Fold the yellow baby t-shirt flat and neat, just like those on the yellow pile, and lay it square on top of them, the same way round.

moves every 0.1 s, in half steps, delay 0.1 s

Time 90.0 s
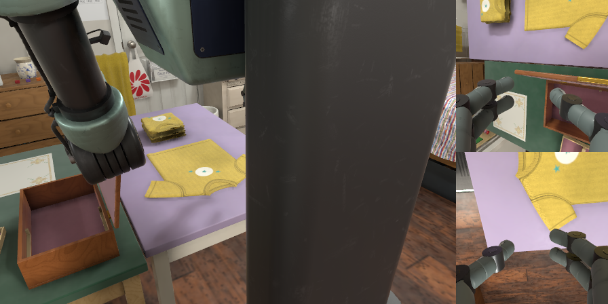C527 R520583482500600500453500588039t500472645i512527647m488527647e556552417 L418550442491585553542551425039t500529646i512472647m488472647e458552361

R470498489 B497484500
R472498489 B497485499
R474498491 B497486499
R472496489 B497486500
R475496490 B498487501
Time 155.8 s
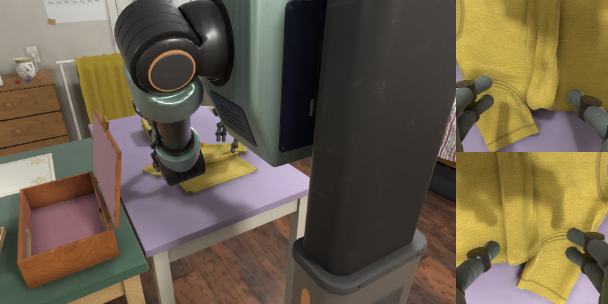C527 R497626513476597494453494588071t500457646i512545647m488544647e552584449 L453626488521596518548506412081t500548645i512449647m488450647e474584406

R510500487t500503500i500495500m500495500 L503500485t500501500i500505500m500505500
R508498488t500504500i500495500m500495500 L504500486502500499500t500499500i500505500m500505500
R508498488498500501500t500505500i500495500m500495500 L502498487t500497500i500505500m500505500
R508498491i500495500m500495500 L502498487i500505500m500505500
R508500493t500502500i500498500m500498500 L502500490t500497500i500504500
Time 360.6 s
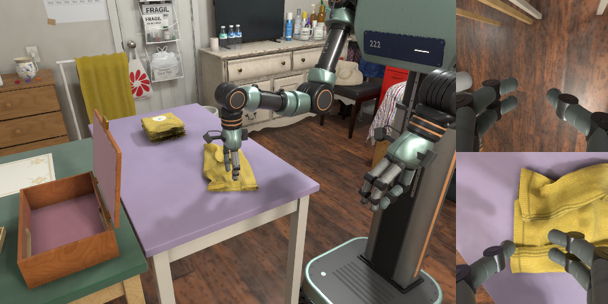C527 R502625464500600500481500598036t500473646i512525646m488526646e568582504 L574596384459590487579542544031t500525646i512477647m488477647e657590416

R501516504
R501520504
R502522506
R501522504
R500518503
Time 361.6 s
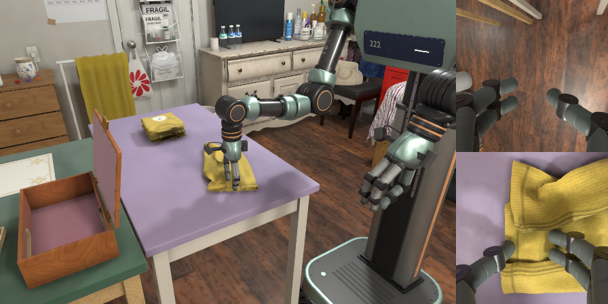C527 R502635465500600500481500598036t500473646i512525646m488526646e569583506 L574596384459590487579542544031t500525646i512477647m488477647e657590416

R503504503t500504499i500498500m500498500
R501502504t500511497i500493498m500492498
R501502507t500519493i500486496m500485496
Rt500525489i500480493m500480493
R501500504t500521491i500482494m500482494
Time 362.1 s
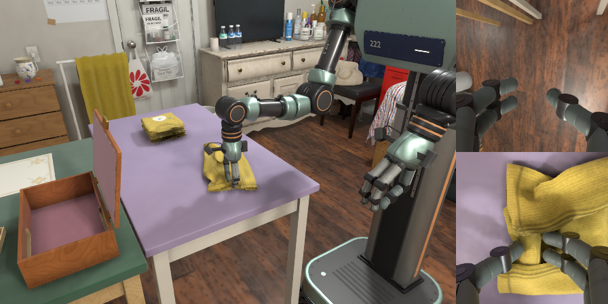C527 R501635466500600500481500598006t500490640i512514643m488513643e569583507 L574596383459590487579542544031t500525646i512477647m488477647e657590416

R501498504t500512496i500488497m500489497
R501498507t500504501i500494500m500494500
R501498507t500501502i500497501m500497501
R500498506m500496500
R500498506t500499502i500498500m500498500
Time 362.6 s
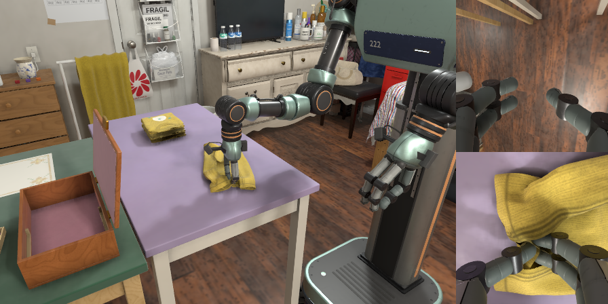C527 R501635467500600500481500598000t500495640i512508644m488509644e569583508 L574596384459590487579542544031t500525646i512477647m488477647e657590416

R500498506t500499502i500499500m500498500
R501500507t500497503i500500501m500500501
Rt500503499i500496499m500496499
R500498506t500505499i500495499m500495499
R501500507t500512494i500489496m500490496
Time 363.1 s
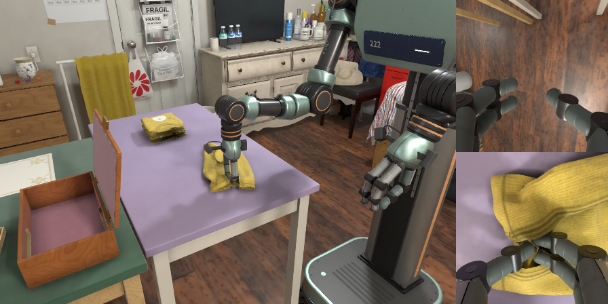C527 R501635468500600500481500598000t500494642i512507644m488507644e569583509 L574596383459590487579542544031t500525646i512477647m488477647e657590416

R501500507t500512494m500490496
Rt500517490i500486493m500485493
R500500506t500518490i500485493m500485493
Rm500484493
Ri500485493
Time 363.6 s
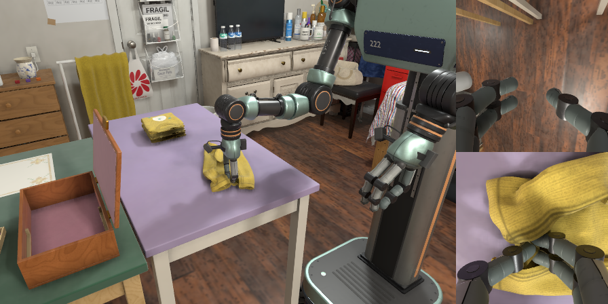C527 R501635469500600500481500598000t500495642i512506644m488507645e569584510 L574596383459590487579542544031t500525646i512477647m488477647e657590416

Rt500518489m500484492
Rt500519489i500484492
R501500502
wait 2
R501490502501500502500m500484492
R501480502
R501474502503500500500
R500470506504502502500
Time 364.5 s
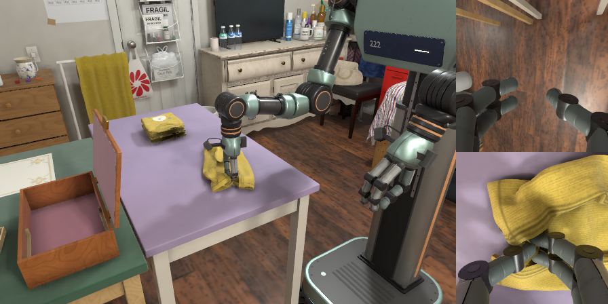C527 R501632469500600501481499598000t500495642i512506644m488506645e569584509 L574596384459590487579542544031t500525646i512477647m488477647e657590416

R499468508504500502500
R501468510503500500500
R499466511
R497468515
R497466521496500498500
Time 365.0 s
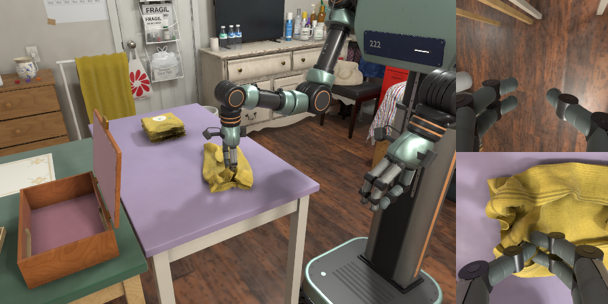C527 R500624472499600503481497598000t500495642i512506644m488506645e568583509 L574596384459590487579542544031t500525646i512477647m488477647e657590416

R498466528493500498500
R496468535492500499500
R494472536490500498500
R494476536489500496500
R493482535486500496500
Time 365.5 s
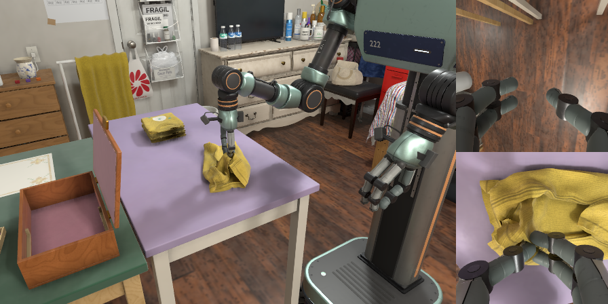C527 R499616480501600495481505598000t500495642i512506644m488506645e563584521 L574596384459590487579542544031t500525646i512477647m488477647e657590416

R495486534485500497500
R496488532482500497500
R496488532483500496500
R496488532483500496500
R495492528485500497500
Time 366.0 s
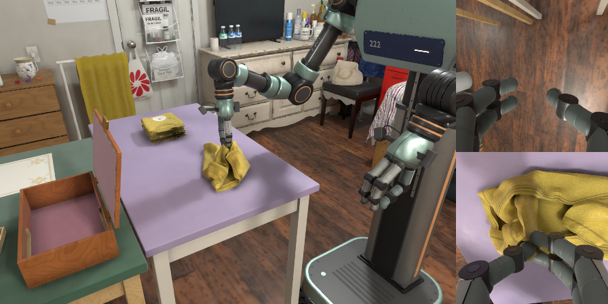C527 R497613489504598480482521596000t500496642i512506644m488506645e559582540 L574596384459590487579542544031t500525646i512477647m488477647e657590416

R494494526485500497500
R497496524487500498500
R498496523489500499500
R499496520490500498500
R499496517490500498500
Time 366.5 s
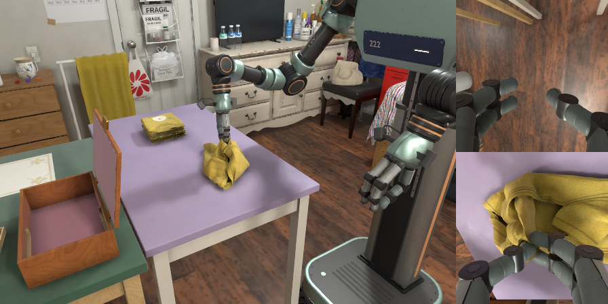C527 R496612495506595469482532593000t500496642i512506644m488506645e557577554 L574596384459590487579542544031t500525646i512477647m488477647e657590416

hold
hold
hold
hold
hold
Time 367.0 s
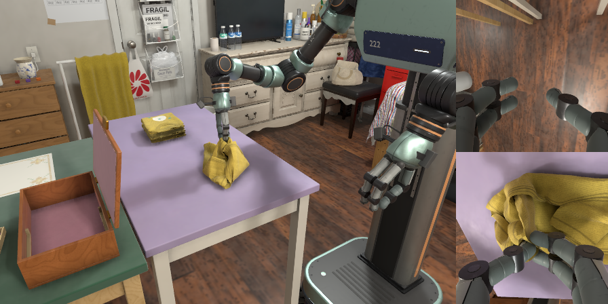C527 R495612496507594466482534592000t500496642i512506644m488506645e557576556 L574596384459590487579542544031t500525646i512477647m488477647e657590416

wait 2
R503498495503500500500
R505498490507500502500
R505500485507500502500
R506500482510500502500
R506502479511500504500
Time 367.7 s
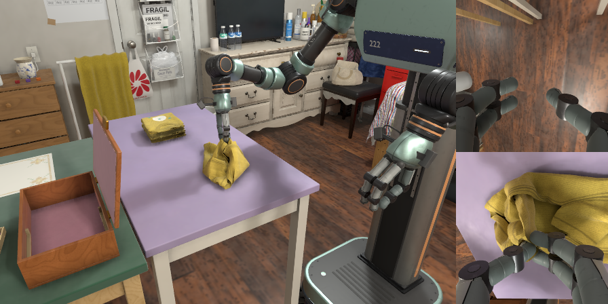C527 R496612494506595471482530594000t500496642i512506644m488506645e557579550 L574596384459590487579542544031t500525646i512477647m488477647e657590416

R506502479513500502500
R506504476513500502500
R508506475513500502500
R509508474515500503500
R508508472515500503500
